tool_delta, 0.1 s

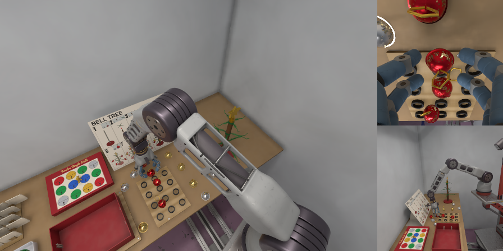R -199 886 420, 12 98 -17, 83 0 56, 45, tips 18 -30 147, 18 31 147, -18 31 147, -18 -31 147. Base. Camera 939, 0 78 63, 100 0 0

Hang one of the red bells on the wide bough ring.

R501500520500500500485t500509500i500491500m500491500r500509500
